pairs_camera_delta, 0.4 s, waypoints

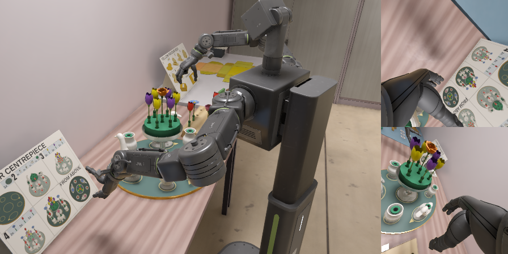R -13 -224 1616, 1 87 50, -93 19 -30, 64, tips 13 1 105, 20 77 105, 5 78 105, -8 34 55, -18 32 50. L -324 181 1112, -84 -7 53, -15 -92 -37, 81, tips 13 12 103, 17 -91 104, 4 -92 105, -11 -92 102, -23 -90 84. Base. Camera 864, 3 -88 -48

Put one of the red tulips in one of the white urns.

R: position x=+22 y=+75 z=+135 rotation rx=-1.8 ry=-18.3 rz=-8.3 grip=-1 thumb thumb_x=+0 thumb_y=+0 thumb_z=+0 index index_x=+1 index_y=+0 index_z=+0 middle middle_x=+0 middle_y=+0 middle_z=+0 ring ring_x=+0 ring_y=+0 ring_z=+0 little little_x=+0 little_y=+0 little_z=-1 | L: position x=+0 y=+0 z=+0 thumb thumb_x=+0 thumb_y=+0 thumb_z=+0 index index_x=+0 index_y=+0 index_z=+0 middle middle_x=+0 middle_y=+1 middle_z=+0 ring ring_x=+0 ring_y=+0 ring_z=+0 little little_x=+0 little_y=+0 little_z=+0 | base forward=+0 left=+0 turn_left=+0.0
